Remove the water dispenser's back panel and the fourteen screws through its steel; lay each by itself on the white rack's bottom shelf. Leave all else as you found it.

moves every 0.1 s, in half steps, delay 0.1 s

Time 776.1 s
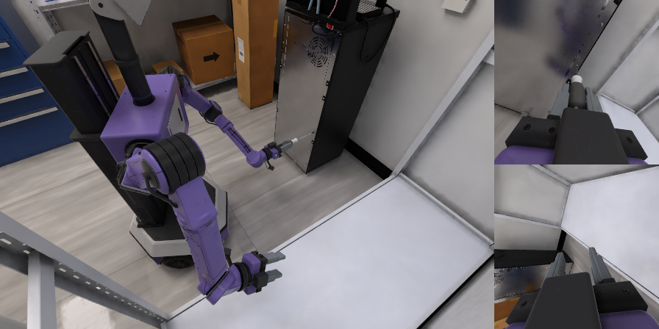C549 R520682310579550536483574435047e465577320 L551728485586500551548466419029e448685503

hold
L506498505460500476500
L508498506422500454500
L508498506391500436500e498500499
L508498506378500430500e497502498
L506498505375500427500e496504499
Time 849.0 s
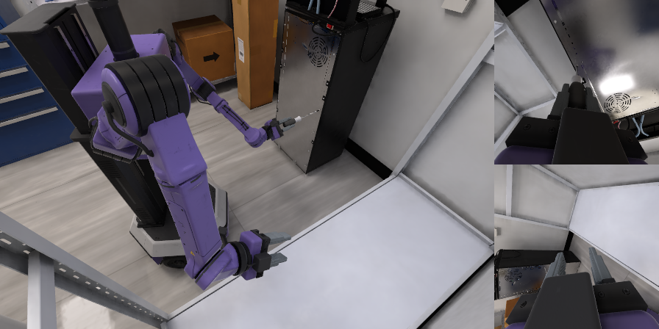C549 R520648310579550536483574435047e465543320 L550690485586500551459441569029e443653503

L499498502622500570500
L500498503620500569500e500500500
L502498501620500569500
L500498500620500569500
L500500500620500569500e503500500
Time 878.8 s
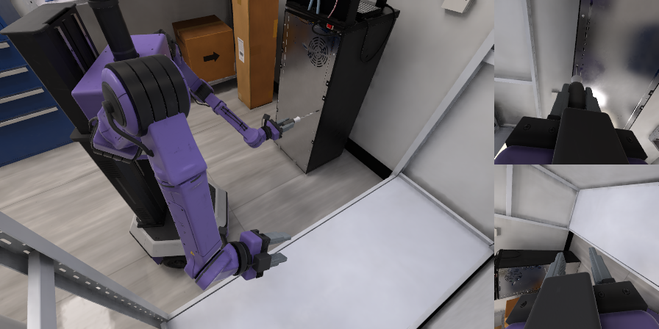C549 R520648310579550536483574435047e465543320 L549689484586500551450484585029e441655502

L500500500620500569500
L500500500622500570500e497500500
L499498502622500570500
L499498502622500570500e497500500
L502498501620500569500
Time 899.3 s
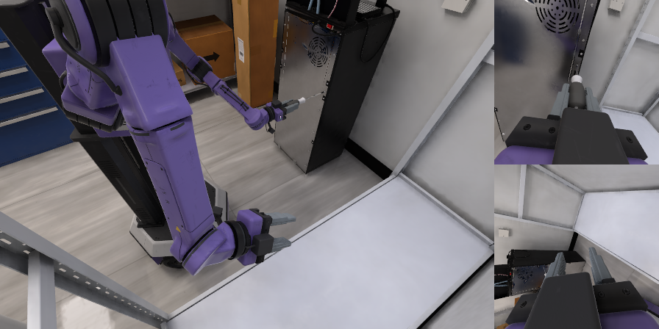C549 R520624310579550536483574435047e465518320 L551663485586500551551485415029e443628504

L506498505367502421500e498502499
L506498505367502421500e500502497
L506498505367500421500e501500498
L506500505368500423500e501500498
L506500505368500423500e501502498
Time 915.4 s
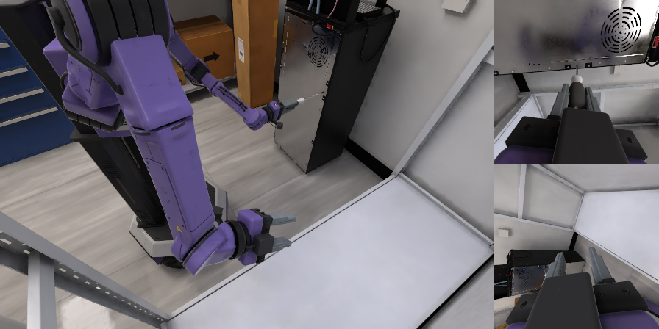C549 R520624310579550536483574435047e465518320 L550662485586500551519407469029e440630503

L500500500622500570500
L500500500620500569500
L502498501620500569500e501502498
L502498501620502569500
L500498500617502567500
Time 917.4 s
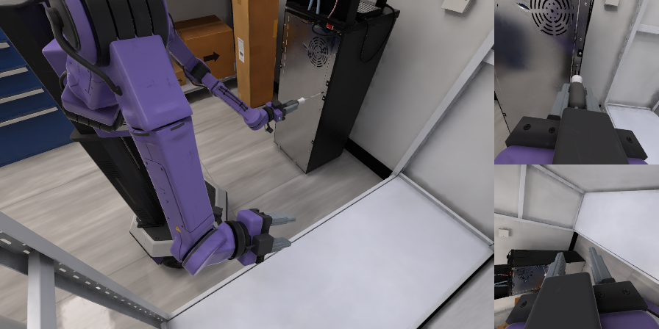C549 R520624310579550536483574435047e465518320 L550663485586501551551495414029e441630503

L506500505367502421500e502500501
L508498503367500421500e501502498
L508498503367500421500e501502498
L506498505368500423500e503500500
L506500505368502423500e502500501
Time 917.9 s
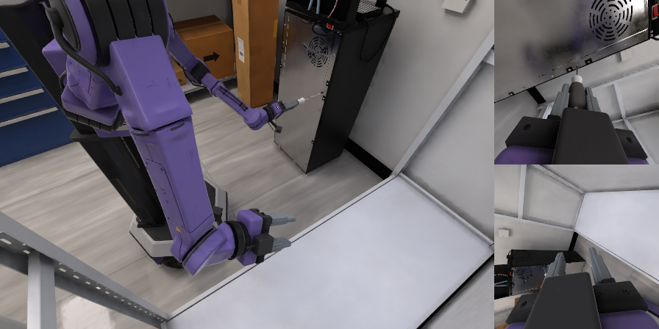C549 R520624310579550536483574435047e465518320 L550662485586501551525412460029e441630502

L506500505367502421500e502500501
L506500505367502421500e503500500
L506498505367500421500e503500500
L506498505368502423500e503500500
L506498505367502424500e500500503
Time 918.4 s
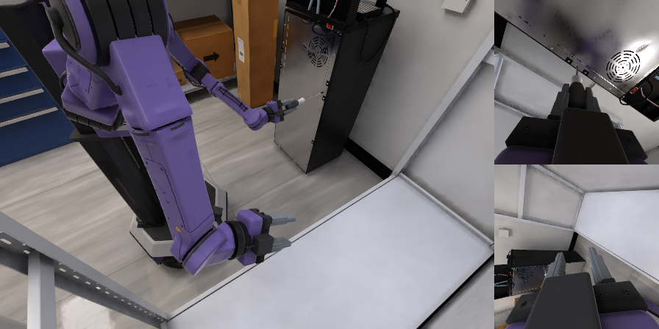C549 R520624310579550536483574435047e465518320 L550663485586500551474414544029e440630502

L506498505367502424500
L506498505366502423500
L508500503367502421500e506498499
L508500503367500421500e502500497
L508500503368502423500e502500497
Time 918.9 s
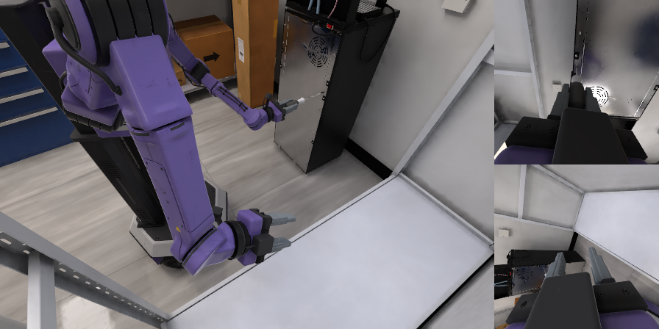C549 R520624310579550536483574435047e465518320 L550662485586500551449489586029e440630502

L506498505367502424500e502500501
L506498505368502423500e502498501
L505498504375502427500e503498502
L502498501413502450500e507496507
L498498499460502476500e512490514
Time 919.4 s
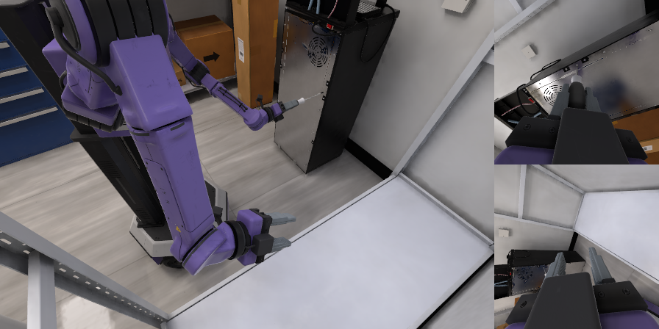C549 R520623310579550536483574435047e465518320 L550662485586500552473585545029e440631502

L497500498502502501500
L498500499530502517500
L498500499561502534500
L500500500587502550500
L500498500606502562500e502500501
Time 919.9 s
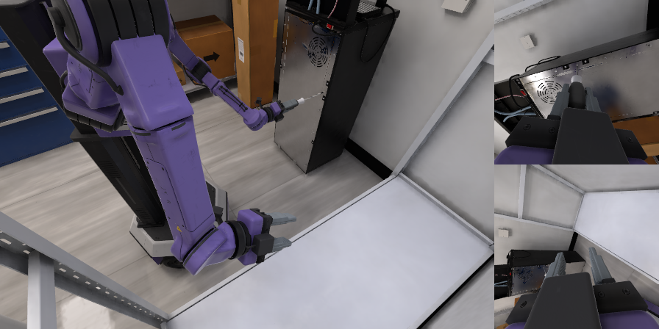C549 R520624310579550536483574435047e465518320 L550662485586500551475587543029e442629503

L501498498615502566500
L501500498620502569500
L501500498620502569500e502500501
L500500500622502570500
L500500500620502569500
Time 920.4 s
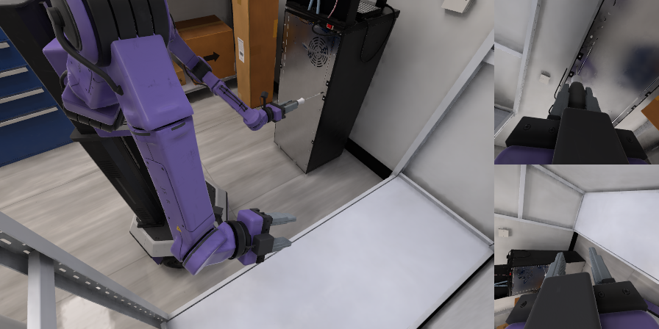C549 R520624310579550536483574435047e465518320 L550662484586500551451526583029e442629504

L500500500622502570500e500500503
L500500500620502569500
L500498500620500569500
L500498500620500569500e502500501
L500498500622500570500
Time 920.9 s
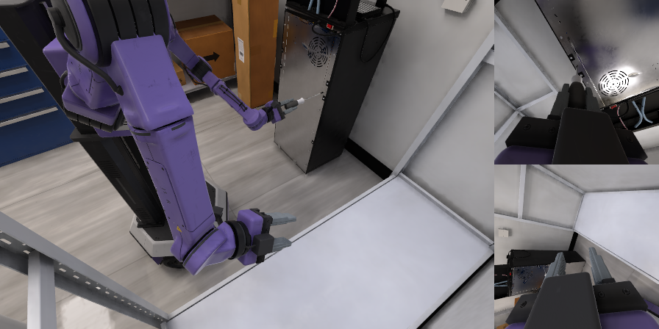C549 R520624310579550536483574435047e465518320 L550663484586500551464429560029e442628505

L500500500622502570500
L502500501622502570500e502500501
L500500500620500569500
L500500500620500569500
L500498500620500569500e503498500
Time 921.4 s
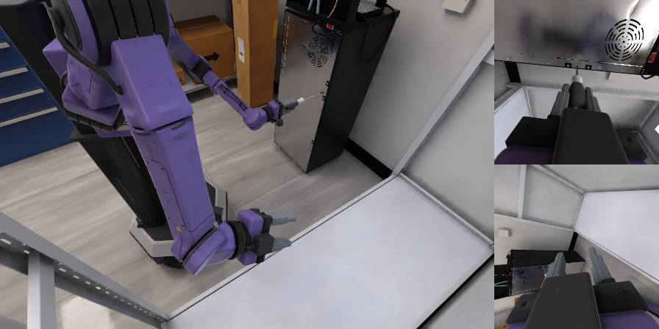C549 R520624310579550536483574435047e465518320 L550663484586500551509402484029e443628505

L500498500622500570500
L500498500622500570500e501500498
L500498500620500569500
L502500501620500569500
L502500501620500569500e504500501
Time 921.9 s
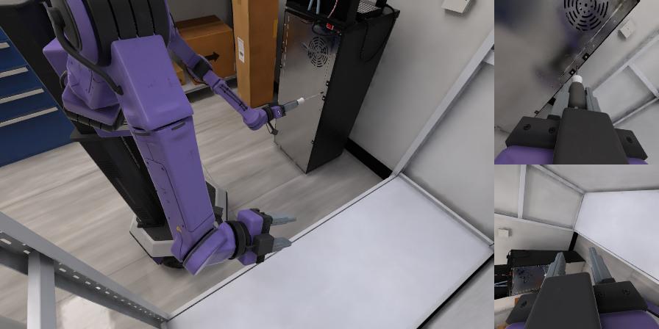C549 R520624310579550536483574435047e465518320 L550662484586501551547458422029e443628505

L502500501617500567500
L503498502596500555500
L506498505570500540500
L505498504540500524500
hold
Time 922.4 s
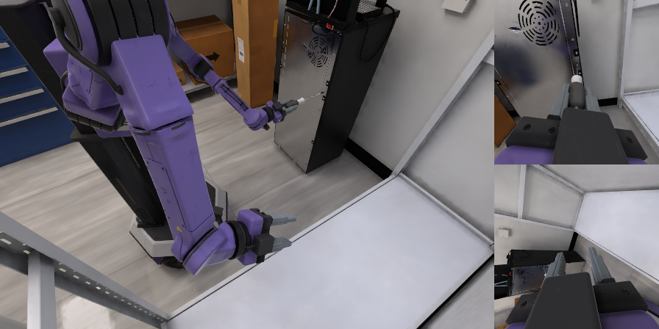C549 R520624310579550536483574435047e465518320 L550663485586500552547539421029e445627505

L503498502508500503500
hold
hold
hold
L505500504461502475500e495502496
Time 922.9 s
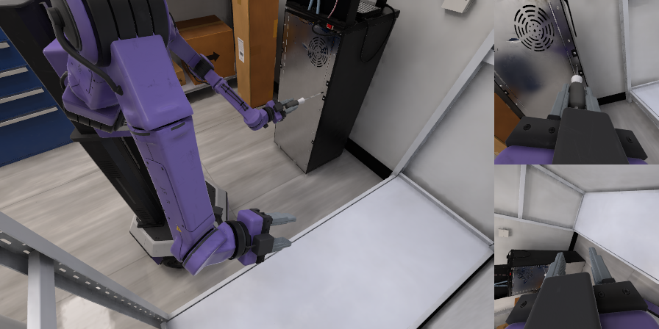C549 R520624310579550536483574435047e465518320 L550662485586501552545549425029e445627506

L506500505422502451500
L506498505389502432500e495504496
L508498503375500427500e497502498
L508498503370500424500e497504498
L508498503368500423500e500502497
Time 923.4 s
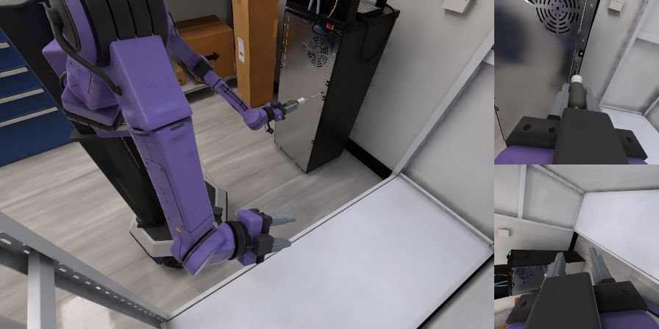C549 R520624310579550536483574435047e465518320 L550663485586501551551495414029e444627505

L506498505368500420500e498502499
L506498505367500421500e498500499
L506498505367500421500e498500499
L506498505367500421500e498500499
L506500505368500420500e498502499
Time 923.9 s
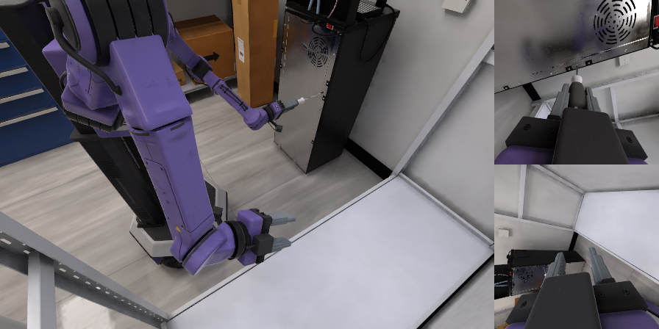C549 R520623310579550536483574435047e465518320 L550662484586501551520408468029e443628505

L506500505370500421500e498502499
L506498505368500423500
L506498505368500423500
L506498505367500421500e498500499
L506500505367500421500e498502496
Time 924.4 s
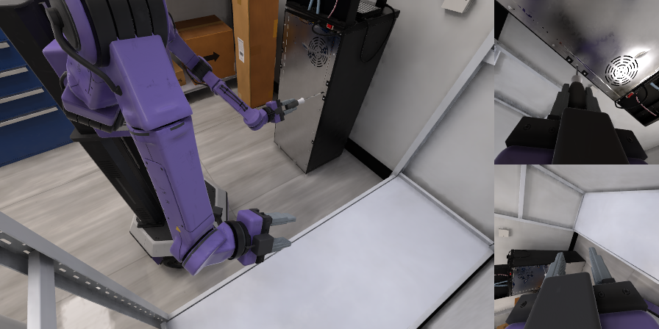C549 R520623310579550536483574435047e465518320 L550662484586500551470420551029e443628504

L506500505367500421500e497502498
L506500505368502423500e498500499
L506500505368502423500e498500499
L506500505368502423500e498500499
L506498505367502421500
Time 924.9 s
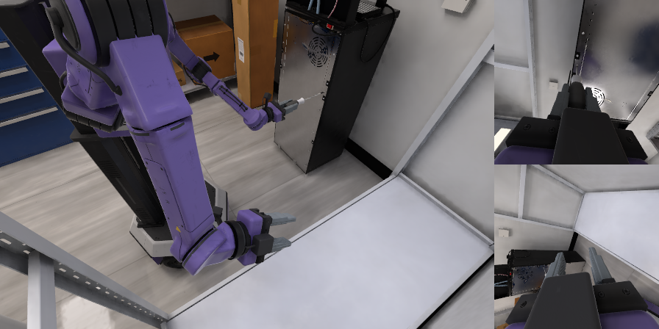C549 R520623310579550536483574435047e465518320 L550662485586499551449509586029e442629504

L506498505367502421500
L506498505367502421500e500500500
L506498502375502427500e498502499
L502498501416500449500
L498498499460500476500
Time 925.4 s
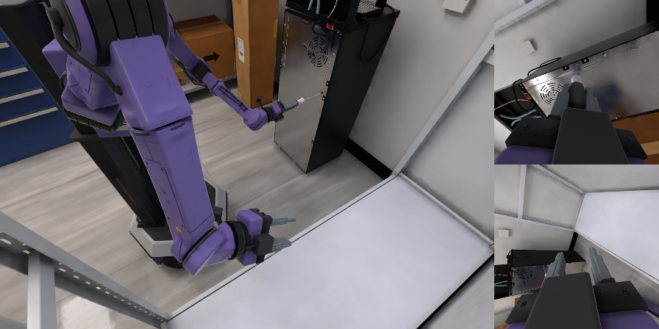C549 R520624310579550536483574435047e465518320 L550663485586500551477589539029e442629503

L497498498502500501500
L498498499528500515500
L498500499560500533500
L500500500587500550500e500500500
L500500500608500563500
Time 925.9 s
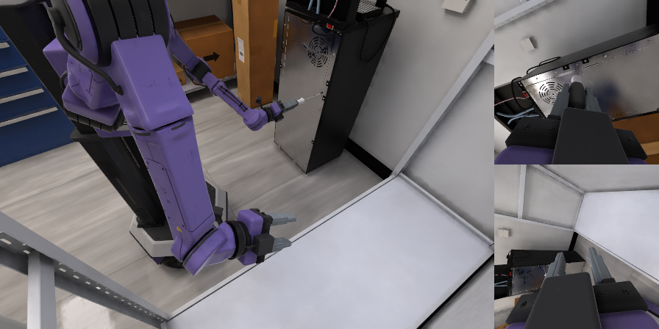C549 R520624310579550536483574435047e465518320 L549662484586500552472583547029e442629503

L500498500617500567500e497502500
L500498500620500569500
L500498500620500569500
L500500500620500569500e499498502
L500500500620500569500
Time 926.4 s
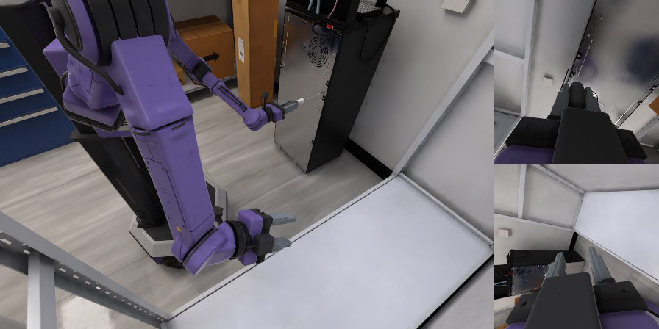C549 R520624310579550536483574435047e465518320 L549662484586500551449507586029e442629504

L500500500622502570500
L500500500622500570500e499500502
L500500500622500570500
L500498500620500569500
L500498500620500569500e499498502
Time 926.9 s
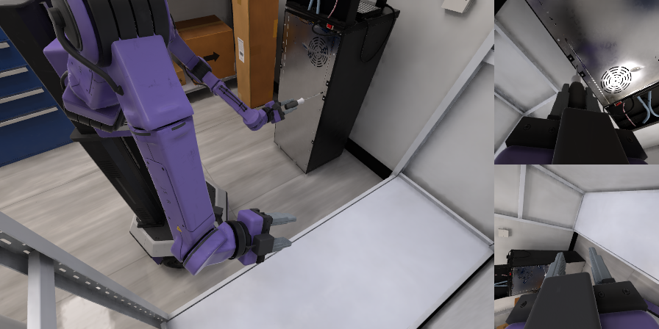C549 R520624310579550536483574435047e465518320 L549663484586500551468422554029e442629504

L500498500620500569500
L500500500620500569500e498500499
L500498500622500570500
L500498500622500570500e502500501
L500498500622500570500
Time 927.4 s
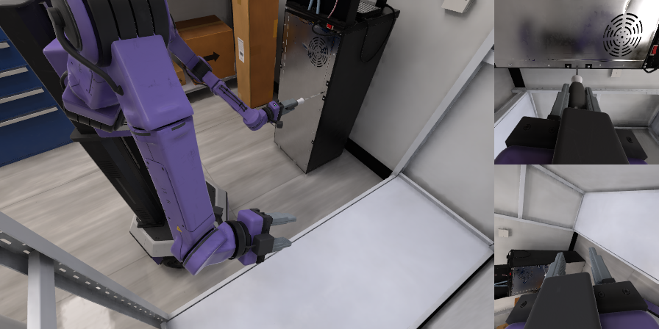C549 R520624310579550536483574435047e465518320 L549663484586500551514404476029e442629504

L500500500620500569500e500500500
L500500500620500569500
L500498500620500569500
L500498500620500569500e502498501
L502498501622500570500
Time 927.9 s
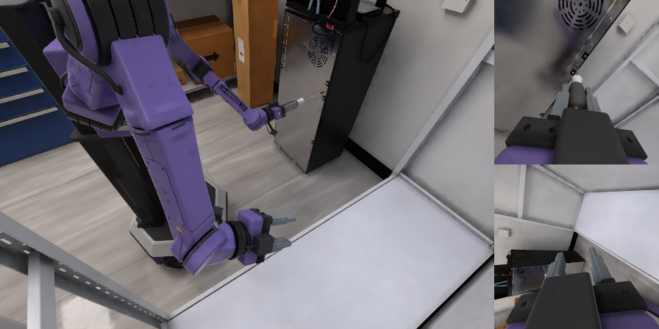C549 R520624310579550536483574435047e465518320 L549663484586501551549467419029e443628505

L502498501617500567500e500500500
L503498502596500555500
L506498505570500540500
L505498504541500522500
hold
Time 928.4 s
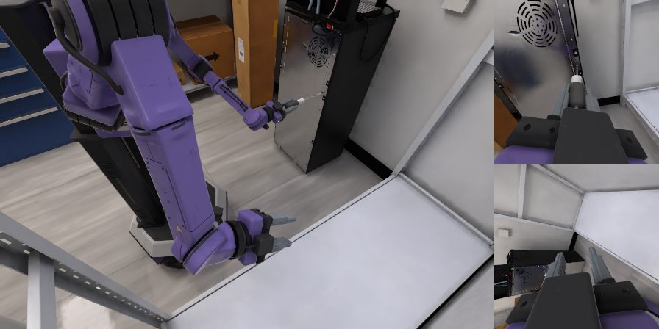C549 R520624310579550536483574435047e465518320 L550663485586501552546543423029e444628505

hold
hold
hold
hold
L505498504461502475500
L506498505422502451500e498500496
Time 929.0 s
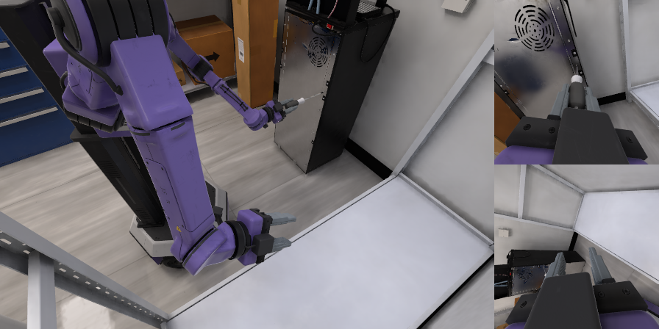C549 R520624310579550536483574435047e465518320 L550663485586501552545549425029e444628505

L508498503389502432500e498502496
L508498503376500426500e496502495
L508498503371500422500e498502499
L506498505370502421500e498500499
L506498505368502420500e499500502
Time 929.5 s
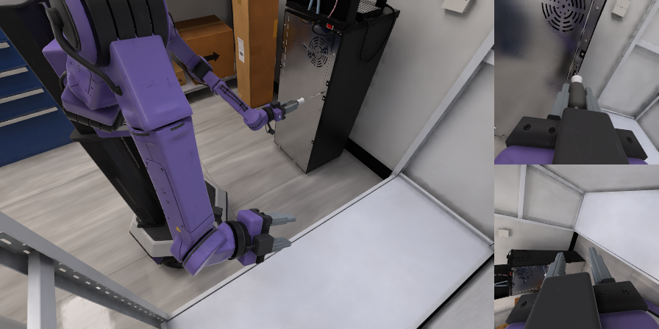C549 R520624310579550536483574435047e465518320 L550663484586501552550475417029e443628504

L506498505367502421500e499500502
L506498505367500421500
L506498505367500421500e500500500
L506498505368500423500e498500499
L506498505368502423500e498502499
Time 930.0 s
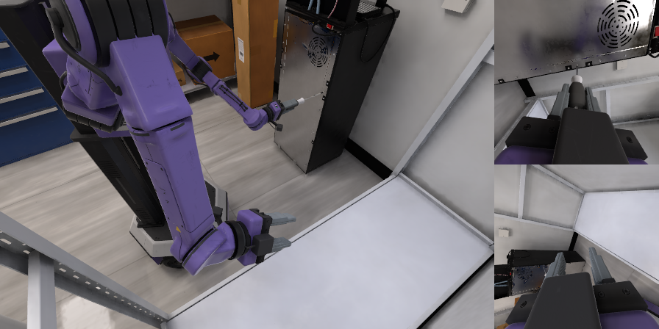C549 R520624310579550536483574435047e465518320 L550663484586500551515404476029e443629504

L506500505368500423500e498500499
L506500505368500420500e501500498
L506500505367500421500e501500498
L506500505367502421500
L506498505367502421500e500500500
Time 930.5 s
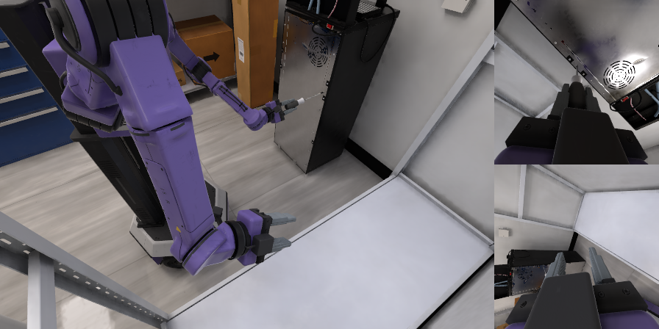C549 R520624310579550536483574435047e465518320 L550663484586500551465426558029e442629504

L506500505368502423500
L506498505368502423500e498502499
L506498505368502423500e500502500
L506498505367502421500e500502500
L508498503367502421500e501500498
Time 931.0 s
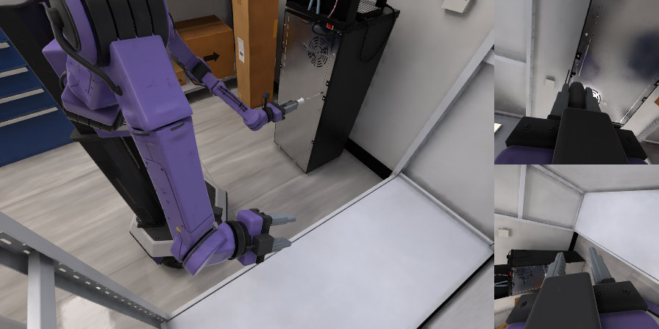C549 R520624310579550536483574435047e465518320 L550663484586499551450519584029e441629503

L508498503367500421500e501500498
L506498502375502427500e501500498
L502498501414502448500
L498500499460502476500
L497498498503500500500
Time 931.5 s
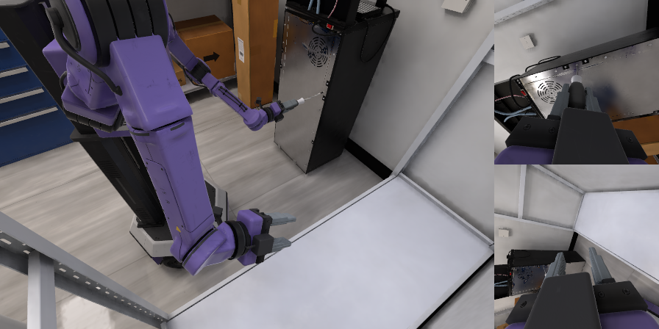C549 R520624310579550536483574435047e465518320 L550662484586500552480592534029e441630503

L498498499530500517500
L498498499561500534500
L498500499587500550500e499500502
L498500499606502562500
L500500500615500566500e497500500
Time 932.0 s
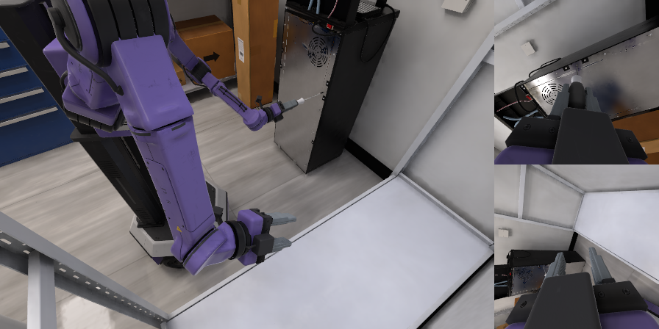C549 R520624310579550536483574435047e465518320 L549662484586500552468579553029e441629503

L500498500620500569500
L500498500620500569500e500500500
L500498500620500569500
L500498500620500569500e499500502
L500500500622500570500
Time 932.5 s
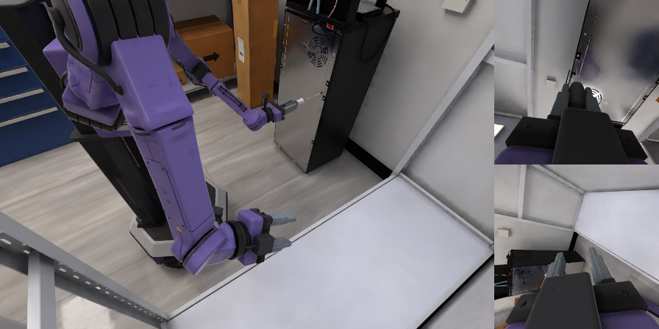C549 R520624310579550536483574435047e465518320 L549662484586500551449497586029e441629503

L502500501622500570500e499500502
L500500500622500570500
L500498500620500569500
L500498500620500569500e500498503
L500498500620500569500
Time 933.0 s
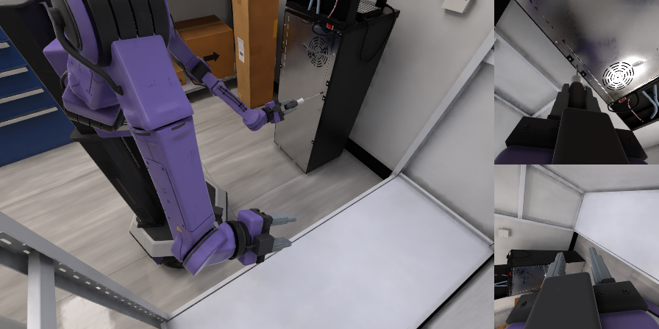C549 R520624310579550536483574435047e465518320 L549663484586500551472417547029e442629504

L500500500622500570500e498500499
L500498500622500570500
L500498500622500570500e500500500
L500498500620500569500
L500500500620500569500e500500500
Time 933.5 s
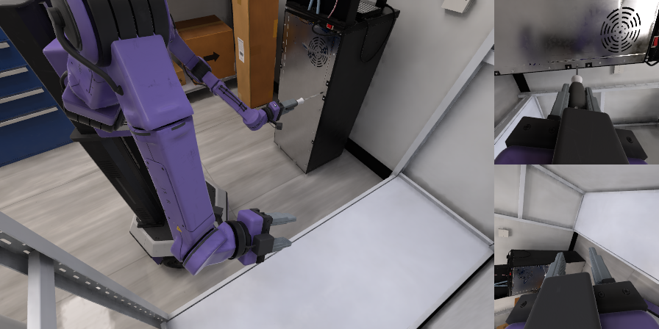C549 R520624310579550536483574435047e465518320 L549662484586500551519407468029e442629504

L500500500620500569500
L500498500622500570500e500500500
L500498500622500570500
L502498501620500569500
L502498501617502567500e502498501
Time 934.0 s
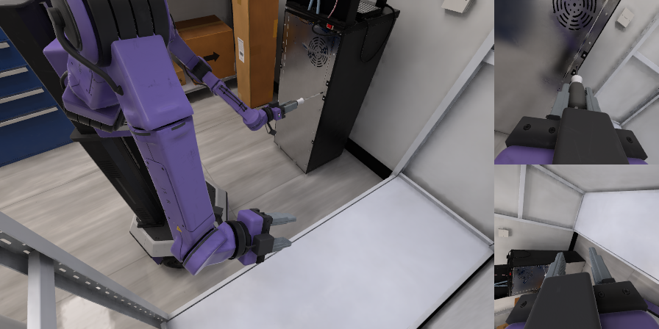C549 R520624310579550536483574435047e465518320 L549663484586501551550477417029e442629504

L503498502596502555500
L505498504570500540500
L506500502541500522500
hold
hold
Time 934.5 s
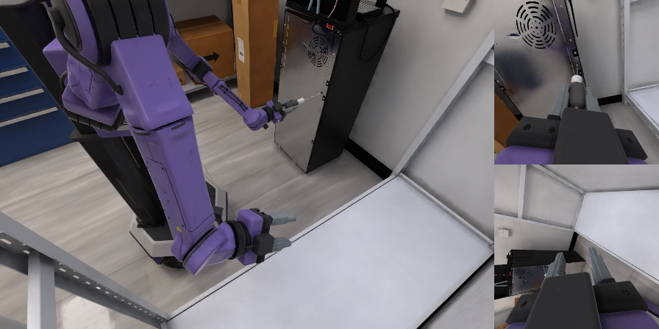C549 R520624310579550536483574435047e465518320 L550663484586500552546545424029e443628504

L503498502
hold
hold
L505498504460502476500
L506498505421502453500e500500500
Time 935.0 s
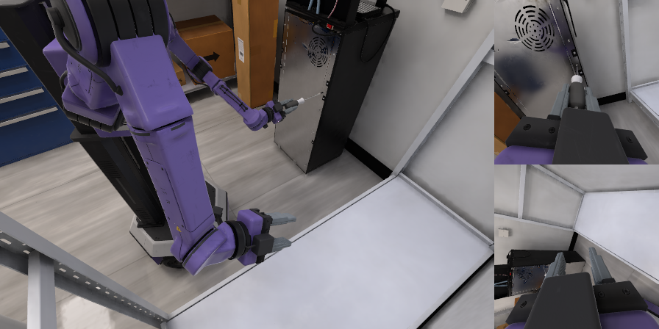C549 R520624310579550536483574435047e465518320 L550663484586500552545548425029e443628504

L506498505389502432500e498502499
L508498503374500424500e497502498
L508498503371500422500e498502499
L506498505368502423500
L506498505370502421500e499500502
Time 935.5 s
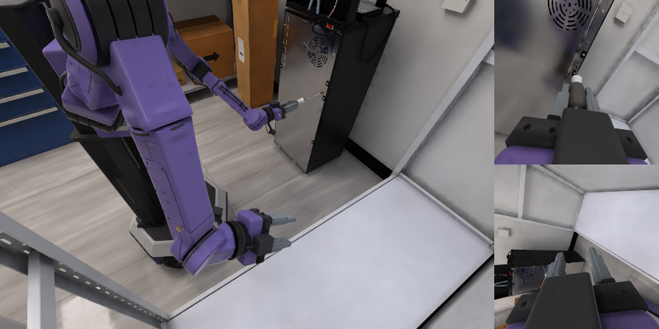C549 R520624310579550536483574435047e465518320 L550663484586501552549465420029e442629504

L506498505368502420500e498500499
L506498505367500421500e500500497
L506498505367500421500
L506498505367500421500e500500500
L506498505368500423500e500502500
